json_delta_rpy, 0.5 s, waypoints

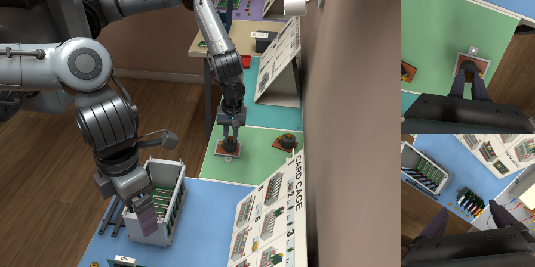R 415 -402 330, 4 0 -100, 76 -65 3, 94. L 523 121 63, 0 0 -100, -100 -9 0, 21. Base. Camera 625 -726 825, -18 73 -66, 98 21 -3

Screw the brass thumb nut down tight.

{"right": {"position": {"x": 0.2, "y": 0.0, "z": 0.4}}, "left": {"position": {"x": 0.9, "y": 0.3, "z": -0.1}, "rotation": {"roll": 0.2, "pitch": 0.4, "yaw": -59.5}, "grip": 0.38}, "base": {"forward": 0.0, "left": 0.2, "turn_left": 0.0}}
